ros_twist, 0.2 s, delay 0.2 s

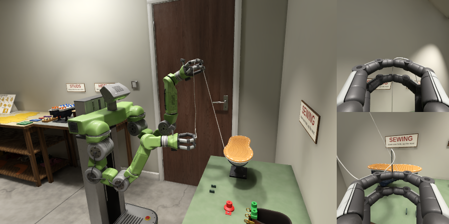R 610 -71 1032, 95 31 0, 31 -95 0, 0, tips 18 -7 130, 18 6 131, -18 6 130, -18 -6 130. L 604 86 1418, 88 -27 40, -36 -92 17, 0, tips 19 6 131, 18 -5 132, -18 -6 132, -18 6 132. Base. Camera 890 -1037 1444, -40 89 -24, 92 40 -5

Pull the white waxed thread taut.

right_twist: {linear: {x: -0.004, y: 0.002, z: 0.003}, angular: {x: 0.00, y: 0.00, z: 0.00}}
right_gripper: {position: 0.000}
right_thumb: {thumb_x: 0.000, thumb_y: 0.000, thumb_z: 0.000}
right_index: {index_x: 0.000, index_y: 0.000, index_z: 0.000}
right_middle: {middle_x: 0.000, middle_y: 0.000, middle_z: 0.000}
right_ring: {ring_x: 0.000, ring_y: 0.000, ring_z: 0.000}
left_twist: {linear: {x: -0.031, y: 0.060, z: -0.225}, angular: {x: 0.44, y: 0.67, z: 0.05}}
left_gripper: {position: 0.000}
left_thumb: {thumb_x: 0.000, thumb_y: 0.000, thumb_z: 0.000}
left_index: {index_x: 0.000, index_y: 0.000, index_z: 0.000}
left_middle: {middle_x: 0.000, middle_y: 0.000, middle_z: 0.000}
left_ring: {ring_x: 0.000, ring_y: 0.000, ring_z: 0.000}
cmd_vel: {linear: {x: 0.000, y: 0.000}, angular: {z: 0.00}}
